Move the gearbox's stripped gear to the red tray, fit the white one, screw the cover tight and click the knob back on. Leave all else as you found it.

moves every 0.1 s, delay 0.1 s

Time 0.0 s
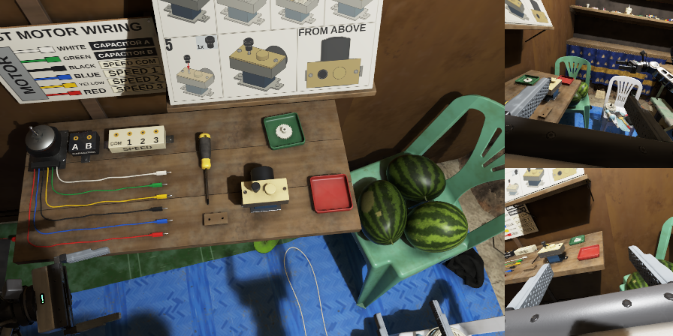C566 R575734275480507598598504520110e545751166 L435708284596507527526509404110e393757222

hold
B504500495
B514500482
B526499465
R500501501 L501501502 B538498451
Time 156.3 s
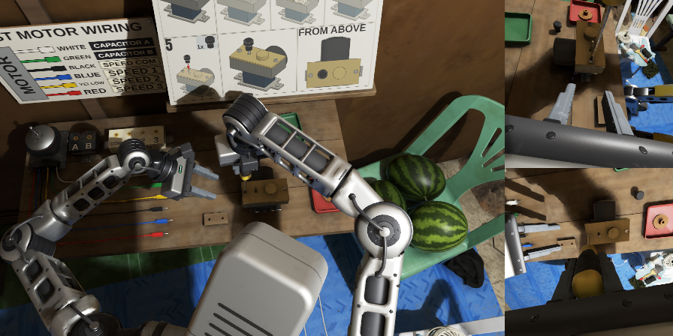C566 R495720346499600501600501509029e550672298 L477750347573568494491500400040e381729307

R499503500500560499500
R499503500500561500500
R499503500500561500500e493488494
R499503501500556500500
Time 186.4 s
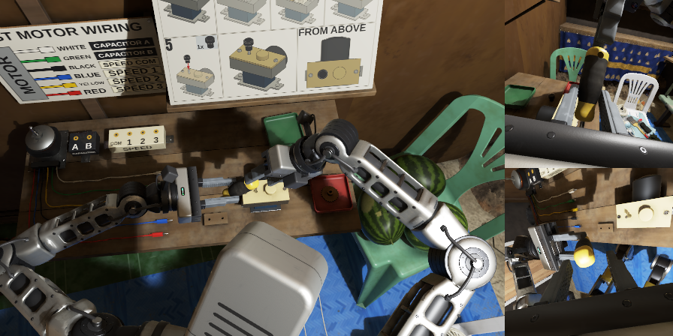C566 R504714337441581502579558519050e586687288 L491727337597516517516504401031e373728296

R527517519518493490500 L492516525491484506500
R524521519518494490500 L491517526490482506500
R524525522519494490500 L490518526489480507500
R524530524519493490500 L489519527489478508500
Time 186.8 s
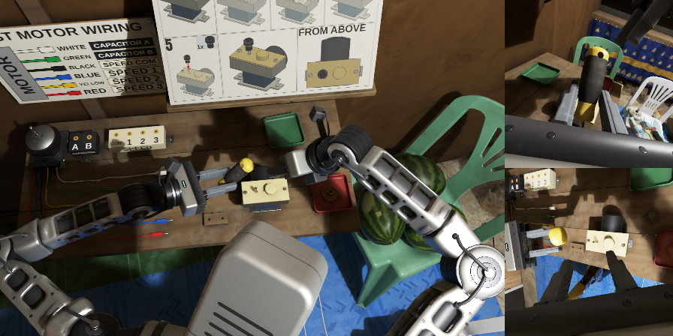C566 R516721345453586520584537541050e591687284 L487734347588529537540493409031e373724298

R520533523515494491500 L487520525488477508500
R516533521511496493500 L487519522488477508500
R512532520509497495500 L486518517488478509500
R509533519507498497500 L485518514488478509500
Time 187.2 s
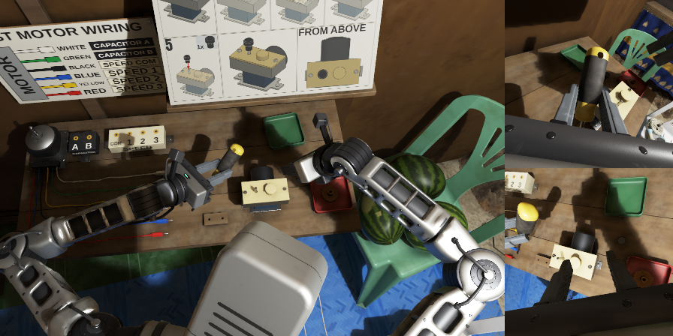C566 R524735355461585535583516553050e594693283 L482743357568547556569486429031e378730302

R508533518506499497500 L485518515489478508500
R508532517506498497500 L486519518489478508500
R508532517506498497500e498512503 L486520520488478508500
R508532517506498497500 L486520520488478509500e525502520
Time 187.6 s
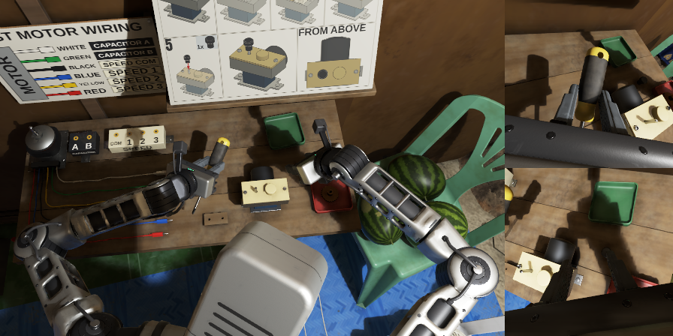C566 R528750363464584541582507557050e593700285 L476751365540565565590486458031e386734308

R506526515505499497500 L486520519488478509500
R505520511504499498500 L486519518488478508500
R503511506 L487522518489479508500
R501504502 L489524517490481508500
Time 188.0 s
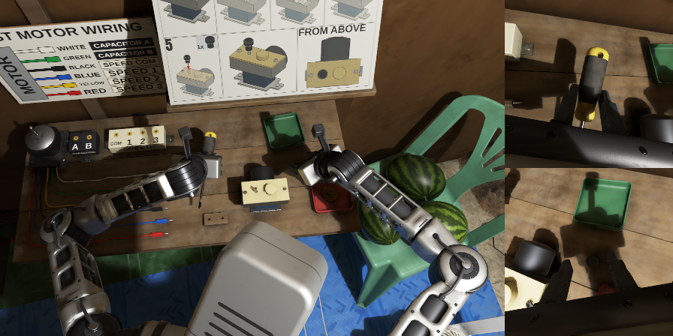C566 R530760369466582546581500559050e592705286 L470760373510580560599493492031e398735316

L494525513494488505500
L498524509498496502500
L500518504
L501509501
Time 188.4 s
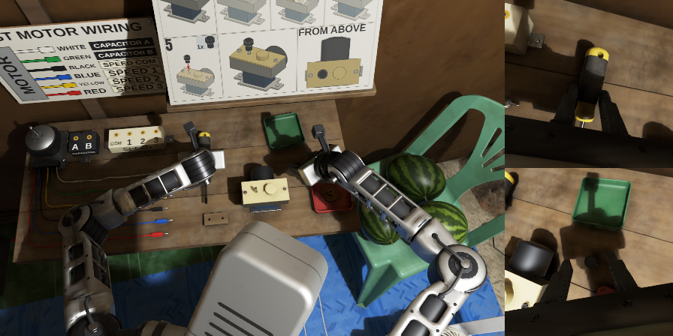C566 R530761369466582546581500559050e592706287 L467770379496584554600500507031e406737319

L501504500
L500501500
hold
hold
R500505500500500500494 L500500500499500500523
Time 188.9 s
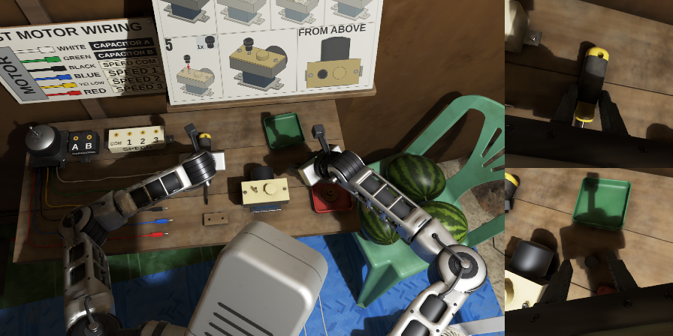C566 R530761369466582546581500559050e592706286 L468772379496584554600500507031e406738318

R499509501
R498513502
R498515502 L500499499
R499516502 L501493495
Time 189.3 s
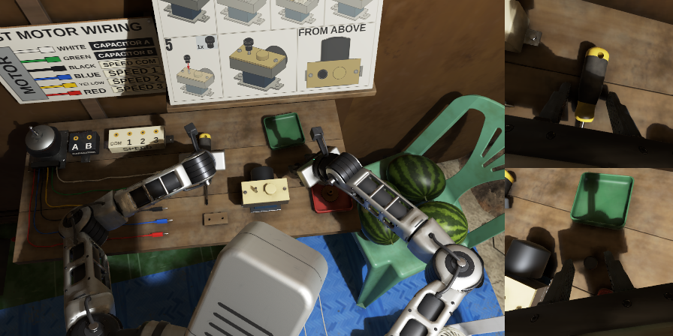C566 R530765370466582546581500559044e591707287 L467772379496584553600500507054e406738318

R499515502 L501486491
R498513501 L501481488
R499510501 L500478484
R500506501 L499476476501502500500
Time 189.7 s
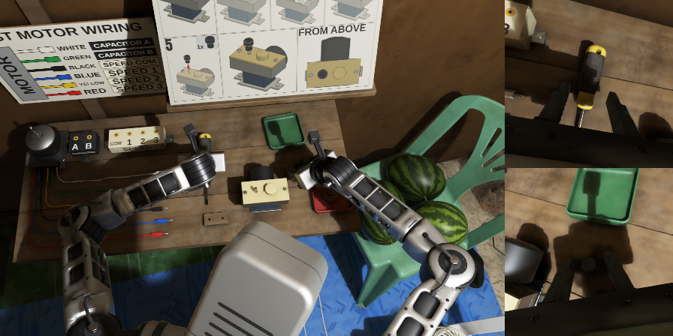C566 R529771370466582546581500559044e590710288 L468766374496584554600500507054e405737319

R500502500 L497476468502505500500e482485498
L495478463502508500500e478482496
L495480461502508500500e479489494
L496484465501507500500e484492495
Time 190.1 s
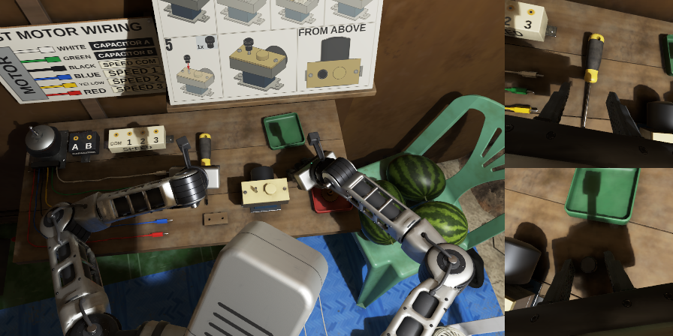C566 R529772370466582546581500559044e589711288 L466755360501583556600500498054e399731318

L497488473501506500500e487485498
L498493485e492487500
L499498495
hold
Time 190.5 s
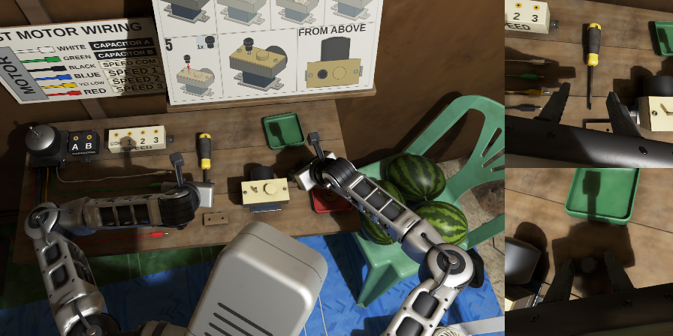C566 R529772370466582546581500559044e589711288 L465751350505582558600499492054e393727317

hold
hold
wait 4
R500500500500500500460
R500500500500500500460
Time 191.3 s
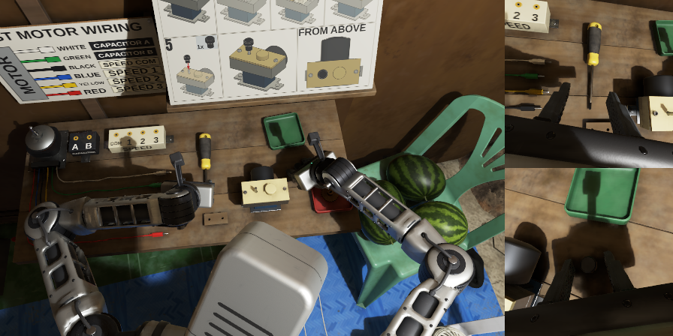C566 R529772370466582546581500559041e589711288 L465751351505582557600500492054e393726317

R500500500500500500474
hold
R500495500
R500487500
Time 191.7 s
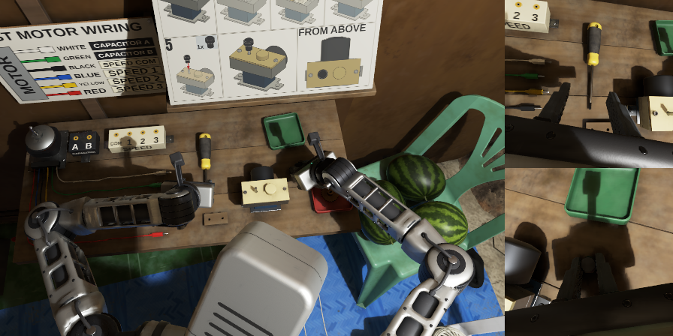C566 R529772370466582546581500559020e589711288 L465751351505582557600499492054e393726317

R499476500
R499464499
R494458494
R486460486
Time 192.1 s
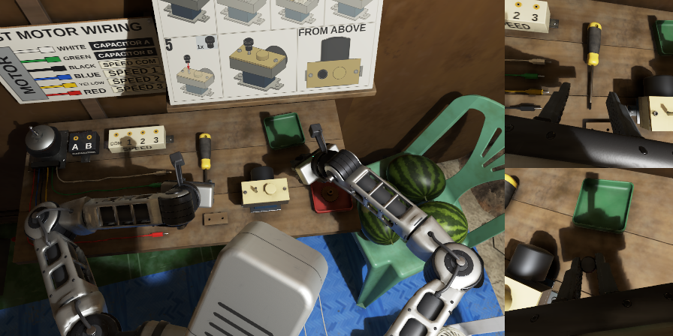C566 R529759370466582546581500559020e590707288 L465751351505582557600499492054e393726317

R479464481500500501500e501479498 L500500501
R476466478e499479499
R474469476499499501500e497481500
R472472475e495482501
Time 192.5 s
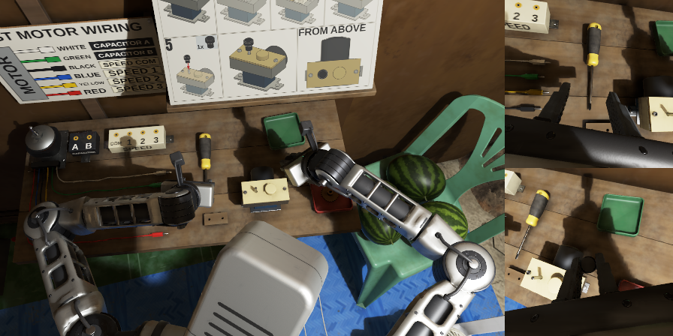C566 R519744361465582546581501559020e591698287 L465751351505582557600500492054e393726317

R470479475
R467492475
R469507479500500499500
R476520485
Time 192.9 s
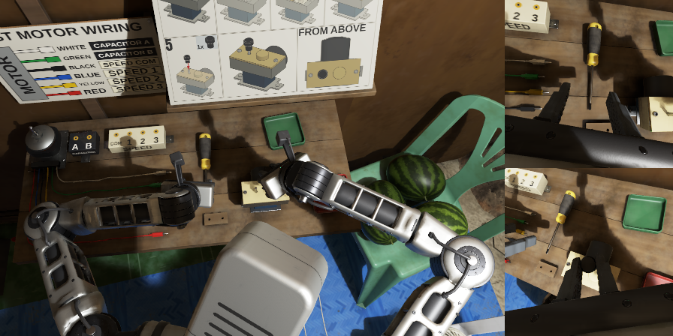C566 R506737351465582546581501559020e588691288 L465751351505582557600500492054e393726317

R485524492
R494519497500500500500
R498511499
hold
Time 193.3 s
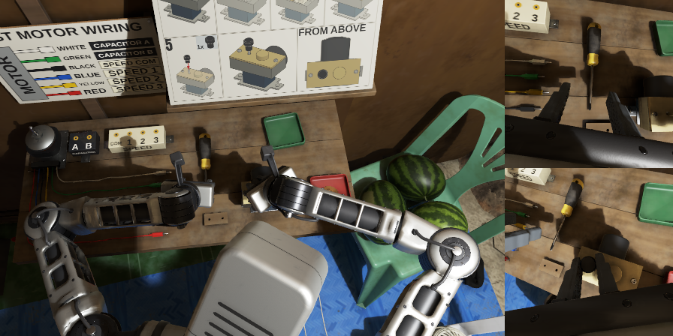C566 R500746348466582546581501559020e584694292 L465751351505582557600500492054e393726317

hold
R501500500
hold
R500501500
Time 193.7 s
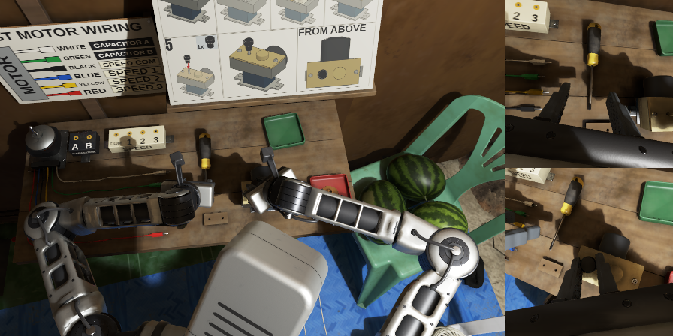C566 R500746348466582546581501559020e584694292 L465751351505582557600499492054e393726317

R500502501
R501503501
R501504500
R500505500
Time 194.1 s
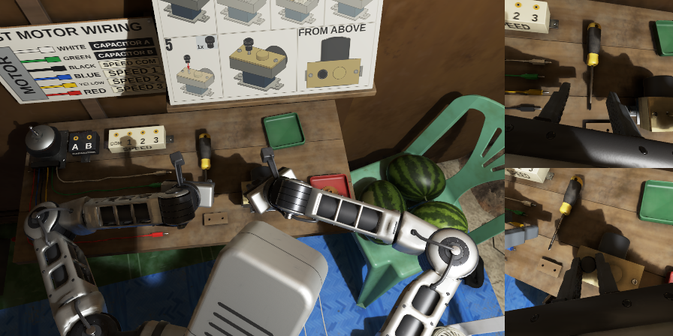C566 R501747348466582546581501559020e584695292 L465751351505582557600499492054e393726317

R500506500
R500506500
R500505500
R500504500
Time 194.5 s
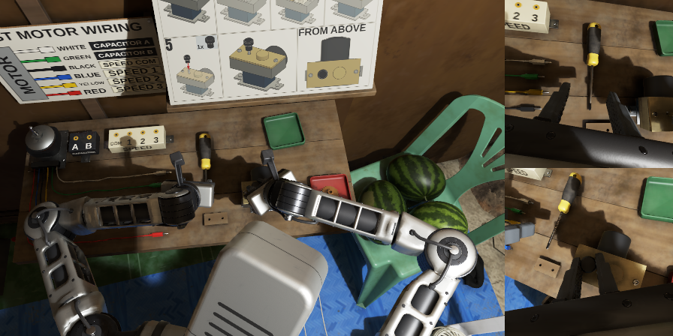C566 R501750348466582546581501559020e584696292 L465751351505582557600500492054e393726317

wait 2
R500503500
R500506500
R500508500e498499501
R500510500e498499501 L500501500
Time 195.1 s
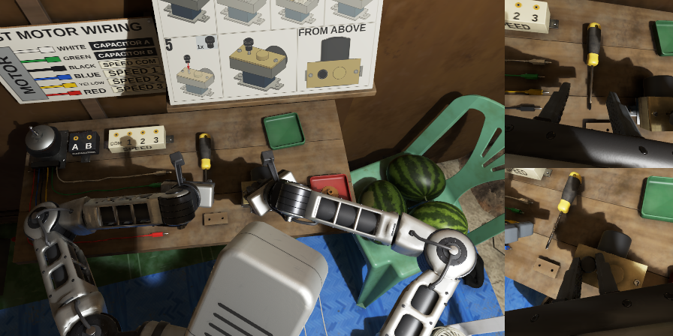C566 R500750348466582546581500559020e584697292 L465751351505582557600500492054e393726317

R500512500e498504502
R500513500
hold
R500512500
